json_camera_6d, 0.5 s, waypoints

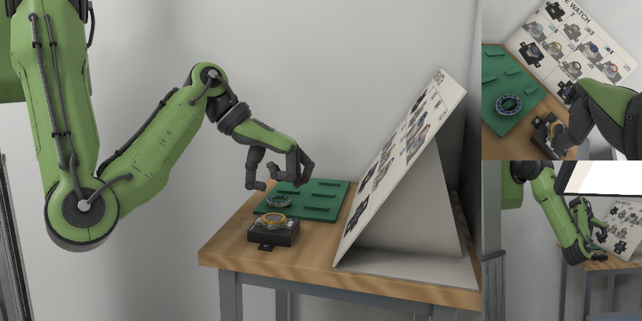R 69 54 752, 13 98 18, 98 -10 -18, 29, tips 16 16 107, 16 77 107, 6 43 74, -10 40 66. Base. Camera 331, -3 -96 -27
{"arm": {"position": [0.069, 0.054, 0.752], "rotation": [0.161, -0.196, 0.967, 0.978, -0.100, -0.183], "gripper": 0.029, "thumb": [0.016, 0.016, 0.107], "index": [0.016, 0.077, 0.107], "middle": [0.006, 0.043, 0.074], "ring": [-0.010, 0.040, 0.066]}, "base": [0.000, 0.000, 0.000]}

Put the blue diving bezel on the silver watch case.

{"arm": {"position": [0.078, 0.034, 0.785], "rotation": [-0.312, 0.104, 0.944, 0.907, -0.265, 0.329], "gripper": 0.029, "thumb": [0.015, 0.017, 0.107], "index": [0.016, 0.077, 0.107], "middle": [0.006, 0.044, 0.073], "ring": [-0.010, 0.040, 0.066]}, "base": [0.000, 0.000, 0.000]}
